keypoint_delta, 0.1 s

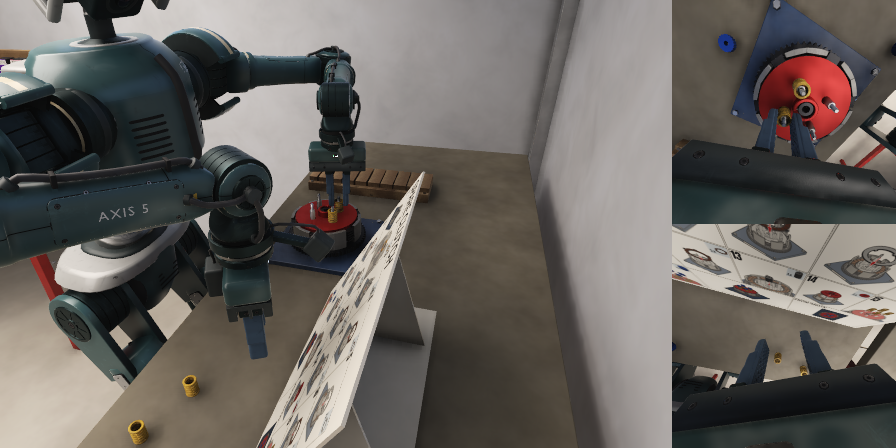R -110 394 391, -1 100 0, 19 0 -98, 44. L -7 429 806, 0 100 0, -100 0 4, 19. Base. Camera 531, -2 52 85, 100 3 0

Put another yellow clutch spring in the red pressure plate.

R500500500501500496499500504 L500501500485500501515500499
